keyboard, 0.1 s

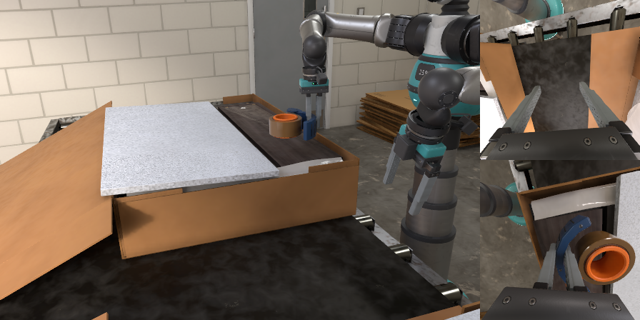R 211 360 1224, 1 100 0, -100 1 -2, 15. L 303 365 735, -8 95 29, 27 30 -92, 80. Camera 647, -1 36 93, 100 4 0

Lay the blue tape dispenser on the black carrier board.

R> d3 s20 q4 x15
